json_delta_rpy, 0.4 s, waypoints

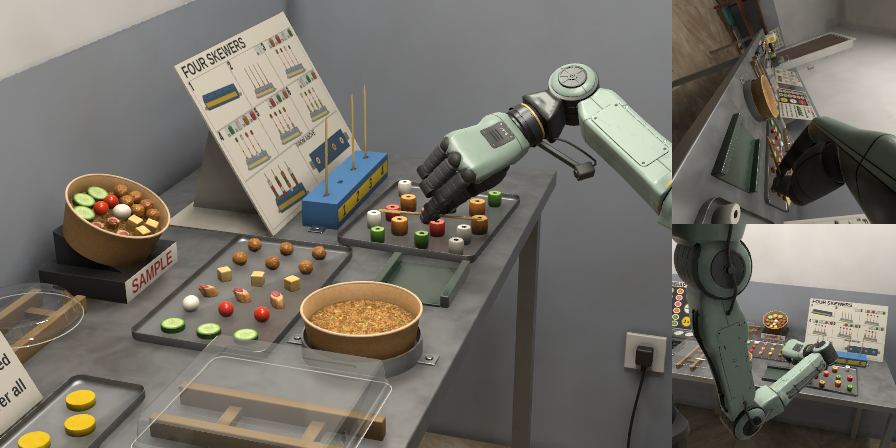R 540 148 88, 53 38 -76, -23 93 30, 0, tips 20 47 148, 22 66 150, 8 53 84, -14 49 75. Base. Camera -542 1154 672, 73 -56 -38, -62 -79 -2

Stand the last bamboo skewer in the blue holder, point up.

{"arm": {"position": {"x": 42.4, "y": -9.1, "z": 18.8}, "rotation": {"roll": 12.4, "pitch": 12.8, "yaw": -16.8}, "thumb": {"thumb_x": 0.1, "thumb_y": 2.1, "thumb_z": -0.5}, "index": {"index_x": 0.0, "index_y": -2.0, "index_z": -0.5}, "middle": {"middle_x": 0.0, "middle_y": 0.0, "middle_z": -0.1}, "ring": {"ring_x": 0.0, "ring_y": 0.0, "ring_z": 0.6}}, "base": {"forward": 0.3, "left": 0.0, "turn_left": 0.0}}
